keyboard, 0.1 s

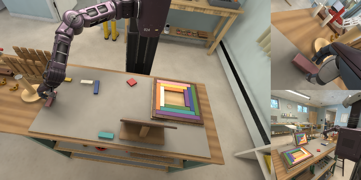R -407 629 380, 0 100 0, -100 0 4, 31, tips 13 17 105, 20 61 105, 5 61 105, -8 34 55, -18 33 50. Base. Camera 665, 7 81 59, 100 -9 0

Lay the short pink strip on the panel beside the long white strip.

> f1 s1 x1
